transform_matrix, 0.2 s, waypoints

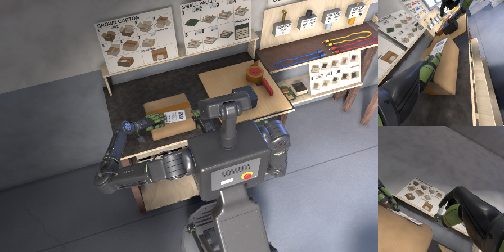R 421 21 172, 93 26 -26, 25 6 97, 10, tips 15 29 124, 15 64 125, 6 44 75, -10 40 66, -21 39 59. L 467 236 69, 14 -23 -96, -43 86 -27, 29, tips 56 -104 74, 26 -142 97, 7 -153 102, -18 -145 98, -40 -124 85. Base. Camera -690 320 1481, 62 -15 -77, -31 -95 -6
right matrix: -0.267 0.249 0.931 0.421 0.964 0.062 0.260 0.021 0.007 0.966 -0.257 0.172; gripper: 0.010; thumb: 0.015 0.029 0.124; index: 0.015 0.064 0.125; middle: 0.006 0.044 0.075; ring: -0.010 0.040 0.066; little: -0.021 0.039 0.059
left matrix: -0.891 -0.434 0.137 0.467 -0.455 0.860 -0.231 0.236 -0.017 -0.268 -0.963 0.069; gripper: 0.029; thumb: 0.056 -0.104 0.074; index: 0.026 -0.142 0.097; middle: 0.007 -0.153 0.102; ring: -0.018 -0.145 0.098; little: -0.040 -0.124 0.085
base: 0.000 0.000 0.000

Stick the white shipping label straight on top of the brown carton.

right matrix: -0.267 0.249 0.931 0.421 0.964 0.062 0.260 0.022 0.007 0.966 -0.257 0.171; gripper: 0.009; thumb: 0.015 0.030 0.124; index: 0.015 0.065 0.125; middle: 0.006 0.044 0.074; ring: -0.010 0.041 0.066
left matrix: -0.883 -0.454 0.121 0.466 -0.469 0.859 -0.206 0.240 -0.011 -0.238 -0.971 0.062; gripper: 0.014; thumb: 0.055 -0.104 0.074; index: 0.025 -0.141 0.100; middle: 0.000 -0.141 0.114; ring: -0.018 -0.145 0.097
